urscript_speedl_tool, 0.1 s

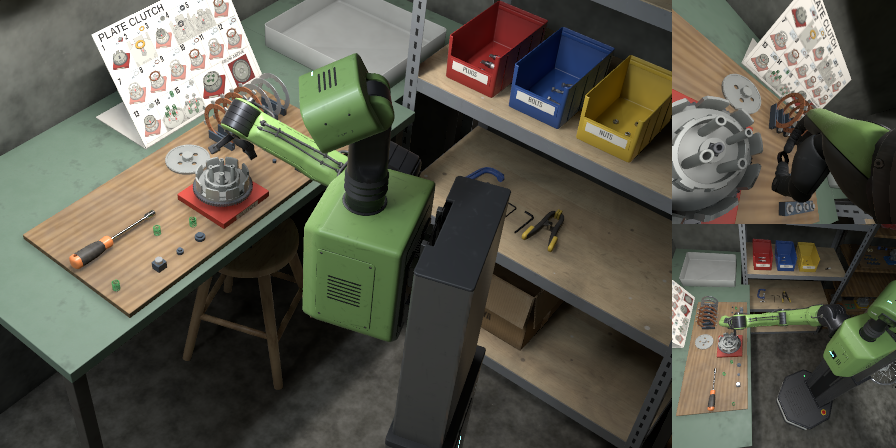R -151 1361 1676, 32 93 19, -45 -3 89, 8, tips 18 31 107, 18 62 108, 6 45 65, -10 42 58. Base. Camera 2317, 3 69 73, 100 -4 0

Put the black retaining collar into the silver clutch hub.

speedl(in_tool([0.121, -0.042, -0.092, -0.23, -0.03, -0.60]), a=5)
rq_move(255)
set_thumb([0.000, 0.000, 0.000])
set_index([0.000, 0.000, 0.000])
set_middle([0.000, 0.000, 0.000])
set_ring([0.000, 0.000, 0.000])
set_base([0.000, 0.000, 0.00])
